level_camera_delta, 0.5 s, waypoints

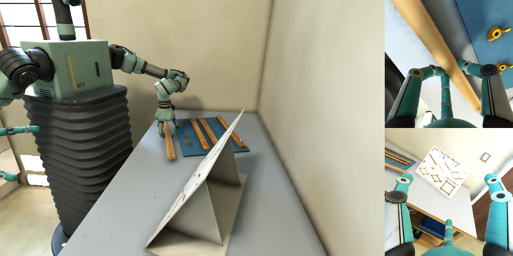R -436 257 468, 99 7 7, 7 4 -100, 142, tips 0 -82 147, 71 41 147, -71 41 147. L -124 467 957, 0 100 0, 98 0 18, 21, tips 0 27 146, 6 -13 140, -6 -13 140. Base. Camera 500, 1 41 91, 100 -1 0

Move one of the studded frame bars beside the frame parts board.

R500500501500500500500 L500519500500500500485t500474488i489515490m511515490 B500500500
